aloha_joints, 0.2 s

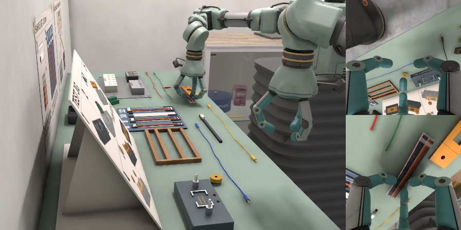R joints 85 53 -94 125 -131 101 38, 405 -231 18, 3 0 -100, -100 -6 -3, 27, tips 0 -24 133, 17 11 132, -16 11 132. L joints 93 79 -80 120 -127 126 92, 367 408 140, 0 0 -100, -6 100 0, 49, tips 0 32 133, 28 -16 133, -28 -17 134. Torso joints 264. Base. Camera 767 1077 446, -21 -92 -35, -98 21 3
[1.627, 1.372, -1.393, 2.097, -2.219, 2.194, 1.599, 0.35, 0.000, 0.032, 0.133, 0.028, -0.016, 0.133, -0.028, -0.017, 0.134, 1.480, 0.917, -1.647, 2.184, -2.280, 1.769, 0.666, 0.19, 0.000, -0.024, 0.133, 0.017, 0.011, 0.132, -0.016, 0.011, 0.132, 0.264, 0.000, 0.000, 0.000]

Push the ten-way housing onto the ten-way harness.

[1.627, 1.372, -1.393, 2.097, -2.219, 2.193, 1.599, 0.35, 0.000, 0.032, 0.133, 0.029, -0.016, 0.133, -0.028, -0.017, 0.134, 1.507, 0.846, -1.527, 2.254, -2.270, 1.932, 1.126, 0.09, 0.000, -0.020, 0.131, 0.016, 0.009, 0.131, -0.015, 0.009, 0.131, 0.264, 0.000, 0.000, 0.000]
